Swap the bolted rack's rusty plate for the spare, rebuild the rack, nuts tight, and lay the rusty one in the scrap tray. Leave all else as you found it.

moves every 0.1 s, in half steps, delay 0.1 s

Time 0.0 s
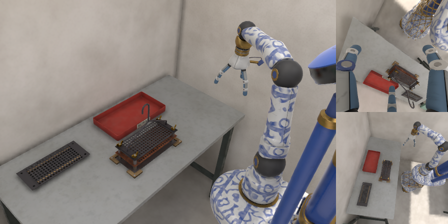C538 R589691551500600500442500418142t500418647i571541647m429541647e608631472

hold
B502503499
B508509498
B517518495
B525528493
B532536490
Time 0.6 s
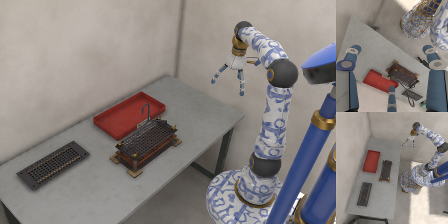C538 R584691550499600500441499419142t500418647i571541647m429541647e603631471

B538542489
B542546488
B544548487
B545549487
B544548487
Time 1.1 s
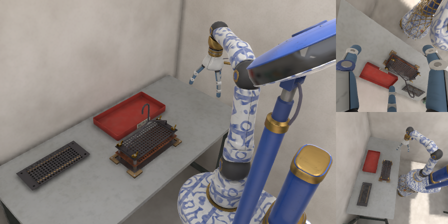C538 R558691545499600500438500422142t500418647i571541647m429541647e575631466

B540544488
B536540489
B530533491
B523525493
B514516496
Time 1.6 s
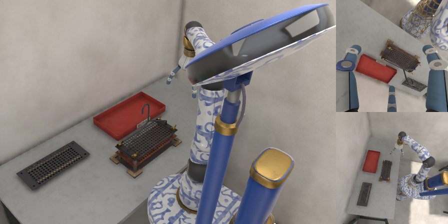C538 R534691542500600500435500424142t500418647i571541647m429541647e546631462

hold
hold
hold
hold
hold
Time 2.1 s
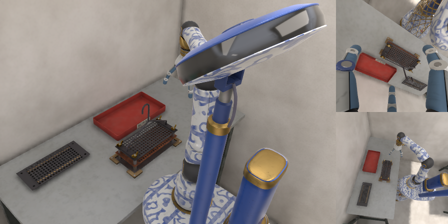C538 R531691542500600500435500424142t500418647i571541647m429541647e541631461

hold
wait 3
Rt500495498i504503498m496503498
Rt500486492i513507493m487507493
Rt500478485i520511486m480511486
Rt500478483i520511484m480511484
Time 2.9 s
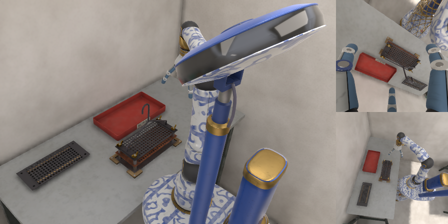C538 R531691542500600500435500424142t500408642i579545643m421545643e541631461

Rt500486488
hold
Rt500499498i503502497m497502497
hold
R500504500500504500500t500503502i497498502m503498502
R498520502500518498500t500508507i491495506m509495506
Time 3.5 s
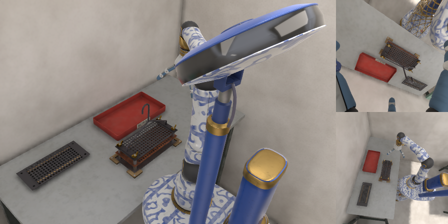C538 R531691542500600500435500424142t500391627i595555629m405555629e541631461

R498540504502536498500t500512510i488494508m512494508
R495550506502552498500t500512510i489494508m511494508
R497552506502560496500t500512509i490494508m510494508
R497550506503564494500t500511508i490494508m510494508
R495546506503564494500t500512507i491494507m509494507
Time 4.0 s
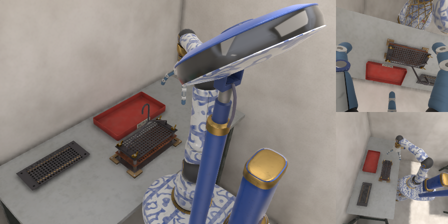C538 R530701543502600501412502452142t500406640i581547639m419547639e541631462

R495540506502564496500t500511504i490494505m510494505
R498538504500564496500t500509502i489494503m511494503
R498538504498564496500i491495501m509495501
R497538506499564494500t500503500i490494500m510494500
R497538506499564494500t500504500i490494500m510494500
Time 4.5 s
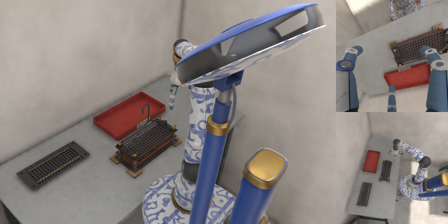C538 R530713544506600499401506509136t500422647i565538647m435538647e539632467

R498536504498564496500t500507500i490494500m510494500
R498536504498564496500t500510500i490494500m510494500
R497534506498564496500t500510500i490494500m510494500
R497534506498564496500t500509500i490494500m510494500
R497536506496564498500t500508500i489494500m511494500
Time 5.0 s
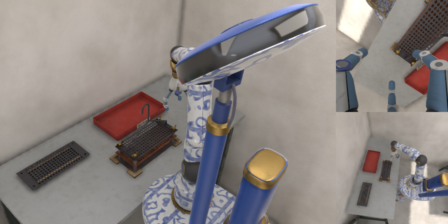C538 R529722545508599492423512562104t500434647i550529647m450529647e537635474

R500536504496564498500t500509500i489494500m511494500
R499536506496564498500t500509500i490494500m511494500
R497536506496564498500t500510500i490494500m510494500
R497536506496564500500t500509500i490495500m509495500
R500538504494564499500t500510500i495498500m505498500
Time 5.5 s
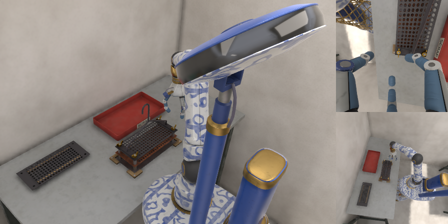C538 R528732547504599484471516594071t500448647i535520647m466520647e535639482

R500540504494564499500t500512500i496498500m504498500
R499542506496564502500t500512500
R500544504496564502500t500503499i495497499m505497499
R500548504496564502500t500511497i484490494m516490494
R497550506496562502500t500504500i501500500m499500500
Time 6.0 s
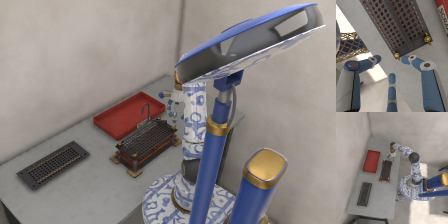C538 R528743548493598480528522593050t500464647i527516647m473516647e534644489

R497550506498554502500t500509499i494496498m506496498
R500544504498542502500t500499502i508505503m492505503
R500526502500524502500t500498501e509508511
R500508502
hold
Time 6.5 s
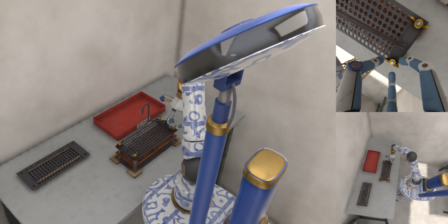C538 R527754549483597482564525573042t500469647i525514646m475514646e534647494

hold
R500500500500500500500
hold
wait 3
R494500519
R490502535
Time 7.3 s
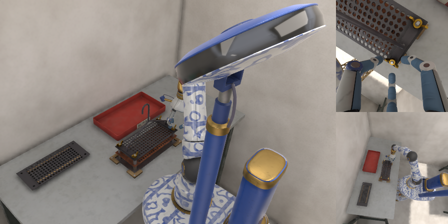C538 R527754549483597482564525572047t500468647i527516647m473516647e534647494

R494508536
R502514522
R505520511
R504522502500500498500
R504518498
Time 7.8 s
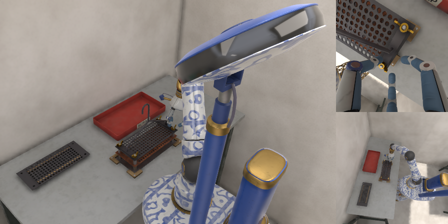C538 R526758556483597482564525572047t500468647i527516647m473516647e534652499

R505512494
R506506481
R510500467
R524498468
R539498478
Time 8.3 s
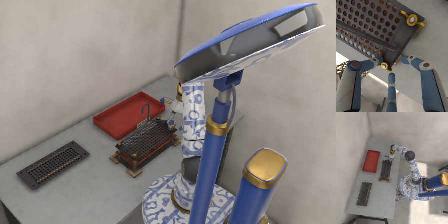C538 R528760551484597482565524572047t500469647i527516647m473516647e534651498

R544498503
R538500524
R518500542
R495500546t500504499
R472500537
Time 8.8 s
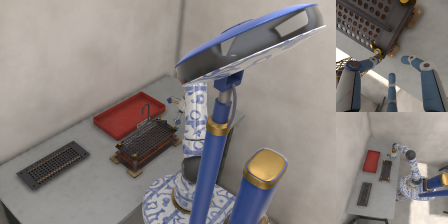C538 R536760555484597482565525572049t500465647i527516647m473516647e537652500

R454500519t500504499
R452498493t500502499
R461498472
R481500456t500497501
R505500452
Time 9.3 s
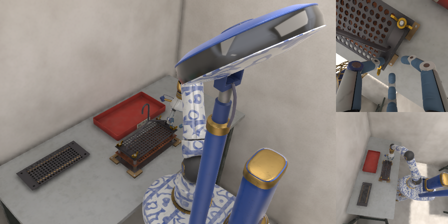C538 R527760556484597482564524572044t500473645i527516647m473516647e534653501

R530498465t500495502
R544498483t500495501
R545500509
R535500530
R513500544
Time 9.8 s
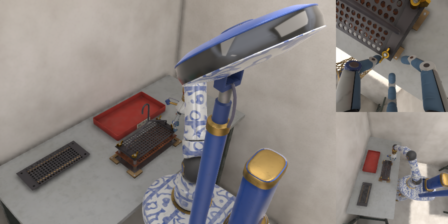C538 R535760551484597482565524572050t500464647i527516647m473516647e536650498

R489500545t500504499
R468498533t500506499
R450500517
R451500489
R463500468
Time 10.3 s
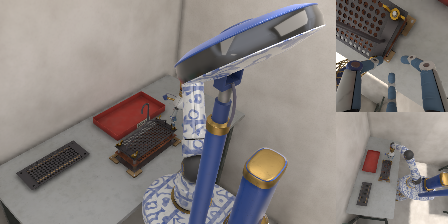C538 R530760559484597482564524573045t500471646i527516647m473516647e535655503

R485498454
R509498453t500496501
R532498465t500495501
R546500485
R543500513
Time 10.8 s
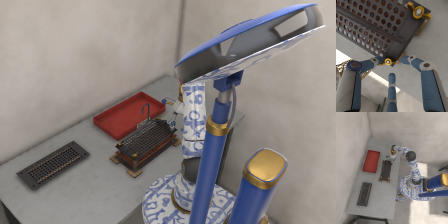C538 R531759550484597482565524572048t500467647i527516647m473516647e534650497

R531500533
R509500545
R487500545t500504500
R465498530t500505499
R450500513
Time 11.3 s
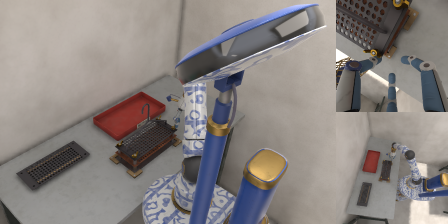C538 R534759558484597481564525573048t500466647i527516647m473516647e537654502

R453500485
R466500464
R489498453t500497501
R513498453t500496501
R535498470t500496501
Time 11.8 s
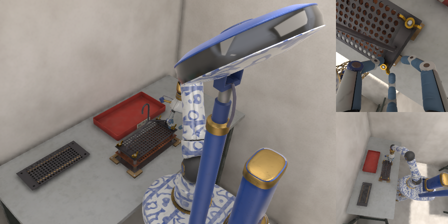C538 R527759552484597482565524572045t500471646i527516647m473516647e533651499

R545500489t500497501
R542500517
R530500535
R505500545t500503499
R481500542t500504499
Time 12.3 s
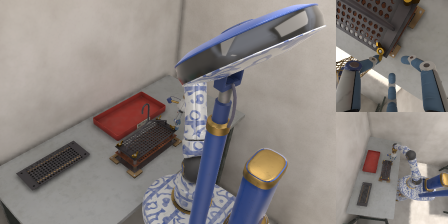C538 R536759554484597482565524572050t500464648i527516647m473516647e537651499

R463498528t500505499
R449498511502500500500t500504499
R452498481509500495500t500500499
R458494461513500489500t500497501
R468492458518500486500
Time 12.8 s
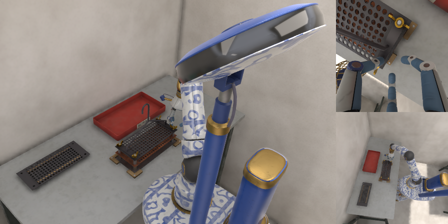C538 R527759557486598485565520574045t500472645i527516647m473516647e533653500

R482492466518500484500t500499502i497498500m503498500
R501492468518500484500t500505500i495497500m505497500
R515494469516500486500t500506500m502499500
R512498479t500506500i495497500m500500499
R503504494t500503499i496498499m505497499
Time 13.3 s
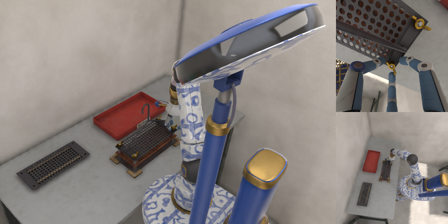C538 R526757548499600500566501575038t500474647i523513647m476514647e527643487

Rt500506498i492495497m510494497
Rt500501500i499499500m504498500
Rt500502500i498499500m500499500
Rt500498501i503501501m498501501
hold
hold
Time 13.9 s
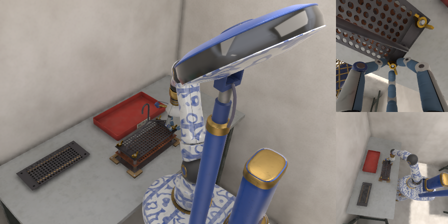C538 R526758548499600500566501575028t500478646i519511646m480511646e527643486

R500500502500502500500t500505500i496498500m504498500
R498500504m508495500
Rt500505500m503498500
Rt500505500i496498500m504498500
Rt500505500i496498500m503498500
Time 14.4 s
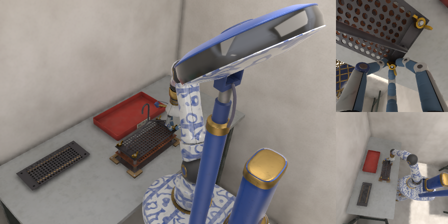C538 R526758549499600500567501574019t500482647i516509646m485508646e527643487

R500500500500498500500t500501500i498499500m501499500
R500500500500480500500t500504498i496498498m504498498
R500500502500458500500m505498498
R500500500500434500500t500505498i496497498m506498498
R500498500500416500500i495497497m507499497
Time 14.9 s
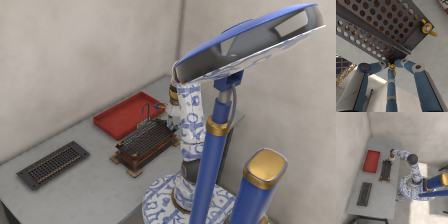C538 R526758549500600500550501587013t500486646i513508646m486506646e528643487

R500500500500408500500t500504498i494496497m509499496
R500500502500410500500t500505498i493496497m510498496
R498498502500424500500t500506497i492496496m511498495
R498498500500442500500i491495496m512498495
R498498500500468500500t500507497i490496495
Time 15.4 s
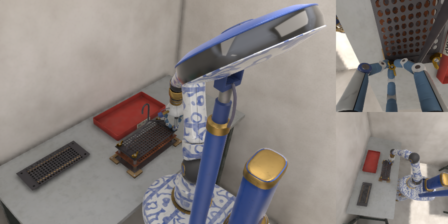C538 R526758549500600500478500597011t500487646i512506646m487506646e533643487

R498496500
hold
hold
hold
R502472504500504502500
R507446511500506502500t500505498i492497496m510499496
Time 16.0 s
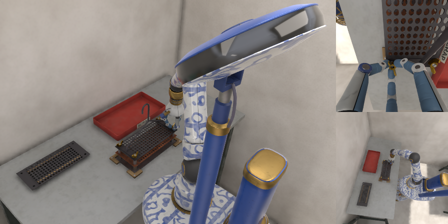C538 R526758548500600500468500595011t500487646i512506646m487506646e533642487

R526436535500512500500t500504498
R548448560500516500500t500502499i493498497m508499497
R562480579500520500500t500501499i494499497m506499497
R568518582500524500500t500502499m507498497
R564550577500526500500i492498497
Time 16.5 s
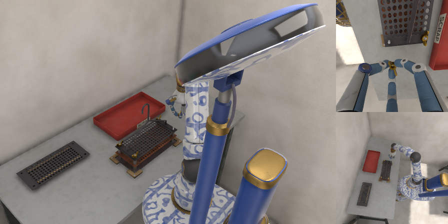C538 R534746560499600500479500598012t500487646i513507646m488507646e537643489

R557568571500526498500e522564573
R550582562502524498500
R542592555502522500500
R535598544502520500500
R527598533502518500500
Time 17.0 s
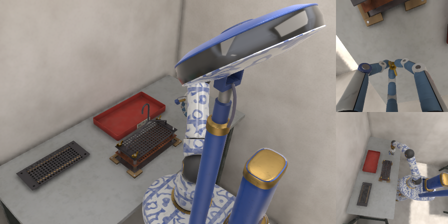C538 R548761576500600499499501600012t500487646i513508646m488507646e542661508

R516578518502512498500
R505556507
R500528500t500501500
Rt500499500i494499497m505499498
hold
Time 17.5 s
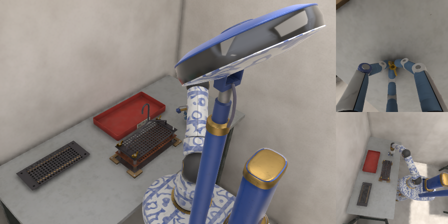C538 R552781583500600500510500600012t500487646i513507646m488507646e543673516

Rt500501500m506499498
Ri495499498m505499498
Rt500501500i498500499m502500499
Rt500499500i501500500m499500500
Rt500498500m499501500
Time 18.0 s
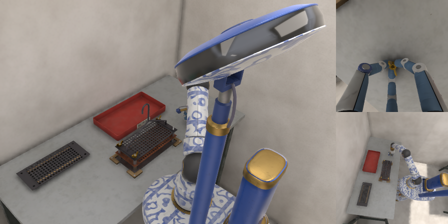C538 R553781583500600500510500600012t500487646i513508646m487507646e543673516

Rt500497500i501501500m498501500
Rt500496500i502502500m498502500
Rt500492500i506504500m494504500
Rt500487501i510506501m490506501
Rt500487501i511506501m489506501
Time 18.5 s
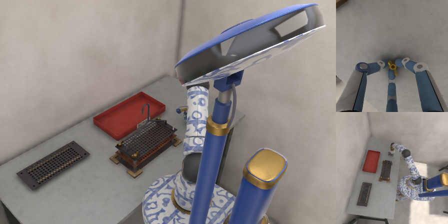C538 R553781583500600500510500600019t500483645i516509645m485508645e543673516

Rt500490501i509506501m491506501
R498498500t500491501i509506501m491505501
R498480500t500489500i511507500m490506500
R496454500500502500500t500496500i507504500m495503500
R487426495496510502500t500502500i499499500m501500500
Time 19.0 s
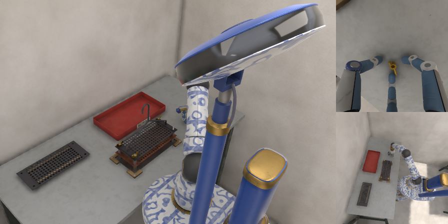C538 R552779583500600500510500600052t500465647i530518646m471517647e543672515

R471412491492520501500i496497500m503498500
R451412485490526503500t500503500i496497500
R436418479488532503500
R426430474485536504500
R417444471485536506500
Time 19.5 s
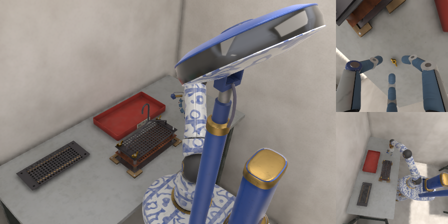C538 R543758579498600494528507596049t500468646i529516646m472516646e538663509

R409460468485536506500
R403476465485536506500
R403498465487534507500
R411516466491528507500
R430526474493520505500
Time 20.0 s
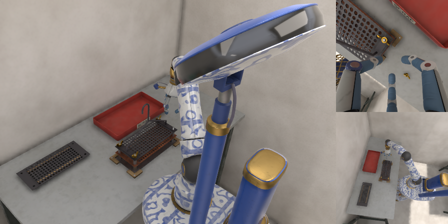C538 R519749570489598484556520580049t500468646i528516646m472516646e529659505

R452528483495512506500
R477518491498506504500
R492506497
hold
R500500500
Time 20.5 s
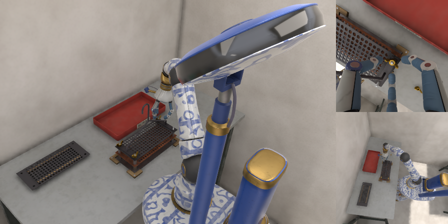C538 R507754566484597482564525573049t500468646i528516646m472516646e525659504

hold
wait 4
R496500518
R492502535
R496510534
R504516523
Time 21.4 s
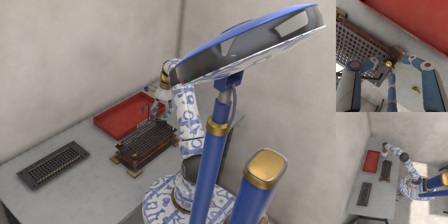C538 R506755570484597482564525573049t500468646i528516646m472516646e525662507

R505520509
R504522502
R504518498
R504512496
R506504481
